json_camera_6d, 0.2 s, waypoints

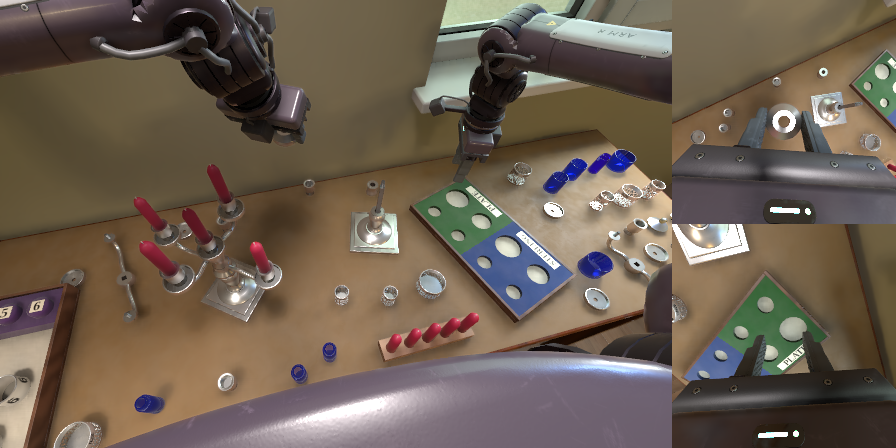R 275 -125 705, 0 56 83, 17 -82 55, 46. L -83 -151 518, 13 9 99, 96 24 -15, 42. Base. Camera 1439, 0 -55 -83
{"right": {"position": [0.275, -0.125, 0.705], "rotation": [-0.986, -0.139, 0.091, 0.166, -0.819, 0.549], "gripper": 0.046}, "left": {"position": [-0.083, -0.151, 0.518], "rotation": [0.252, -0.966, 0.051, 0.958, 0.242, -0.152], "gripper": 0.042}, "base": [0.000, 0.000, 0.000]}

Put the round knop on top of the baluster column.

{"right": {"position": [0.275, -0.125, 0.705], "rotation": [-0.986, -0.139, 0.092, 0.166, -0.819, 0.549], "gripper": 0.046}, "left": {"position": [-0.024, -0.135, 0.530], "rotation": [0.285, -0.958, 0.035, 0.945, 0.274, -0.179], "gripper": 0.034}, "base": [0.000, 0.000, 0.000]}
